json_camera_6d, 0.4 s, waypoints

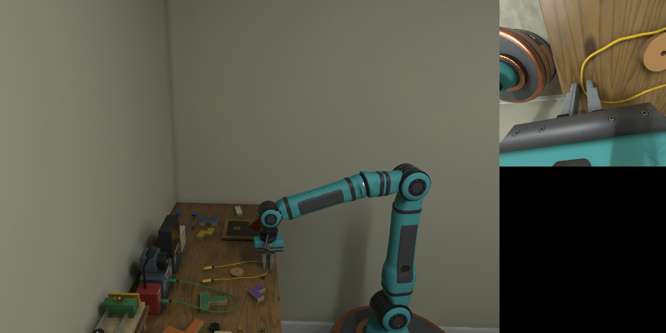R 70 392 1464, -1 95 32, -100 2 -9, 15. Camera 1731, 2 -95 -32
{"arm": {"position": [0.070, 0.392, 1.464], "rotation": [0.093, 0.320, -0.943, -0.996, 0.018, -0.092], "gripper": 0.015}}

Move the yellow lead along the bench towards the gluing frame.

{"arm": {"position": [0.070, 0.384, 1.461], "rotation": [0.093, 0.323, -0.942, -0.996, 0.020, -0.092], "gripper": 0.000}}
